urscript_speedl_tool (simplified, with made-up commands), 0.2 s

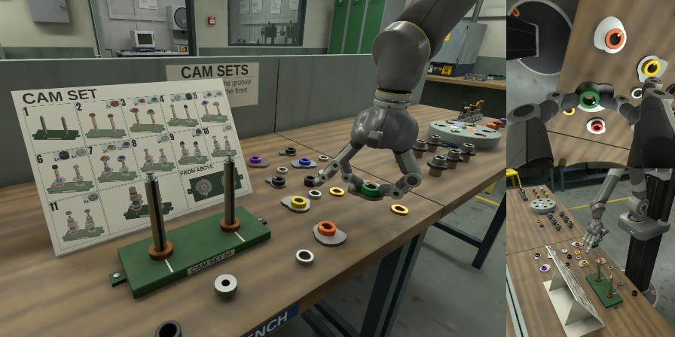R 250 284 512, -2 100 1, -80 -2 60, 29, tips 0 -29 157, 30 102 174, 0 23 159, -30 100 174. Camera 362, 1 43 90, 100 -3 0

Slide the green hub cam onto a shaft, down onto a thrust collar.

speedl(in_tool([0.068, 0.058, -0.138, 0.01, 0.01, 1.38]), a=5)
rq_move(231)
set_thumb([0.000, 0.000, 0.000])
set_index([0.000, 0.000, 0.000])
set_middle([0.000, 0.000, 0.000])
set_ring([0.000, 0.000, 0.000])
